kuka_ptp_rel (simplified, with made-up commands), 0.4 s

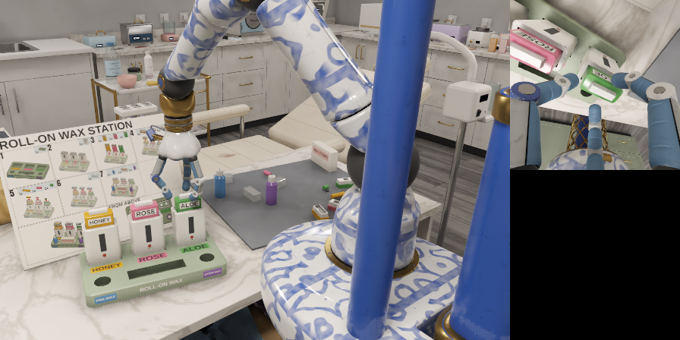R joints -42 32 -30 107 21 46 104, 485 142 163, 1 0 -100, -22 -98 0, 46, tips 0 -31 146, 27 16 147, -27 16 146. Torso joints 584. Base. Camera -368 572 622, 74 -55 -39, -59 -81 1

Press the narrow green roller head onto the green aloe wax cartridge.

PTP_REL {A1 6.32, A2 -4.75, A3 -2.79, A4 0.84, A5 -2.37, A6 3.98, A7 -6.52}
SET_thumb({thumb_x 0.0, thumb_y -0.9, thumb_z 0.0})
